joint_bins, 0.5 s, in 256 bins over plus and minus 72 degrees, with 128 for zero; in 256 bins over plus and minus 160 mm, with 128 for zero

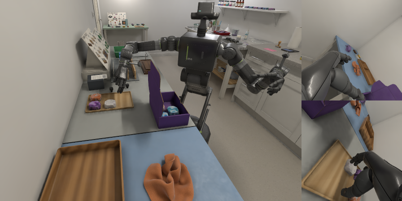R joints 83 61 -73 93 68 -56 -12, 602 -345 84, 26 -31 -92, 77 63 1, 77, tips 15 0 124, 24 92 126, 6 93 126, -10 40 66, -21 39 60. L joints -3 45 47 120 85 -53 68, 439 417 248, 60 -79 -6, -79 -61 2, 96, tips 15 12 123, 21 -106 124, 4 -106 125, -13 -107 122, -28 -104 102. Torso joints 231. Base. Camera 1331 270 590, -74 -39 -54, -47 88 1

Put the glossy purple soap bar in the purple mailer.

132 95 134 55 145 135 78 206 128 128 128 128 128 128 128 128 128 128 128 128 128 128 128 128 128 128 128 128 128 128 255 128 128 128 128 128 128 128 128 128 128 128 128 128 128 128 128 128 128 128
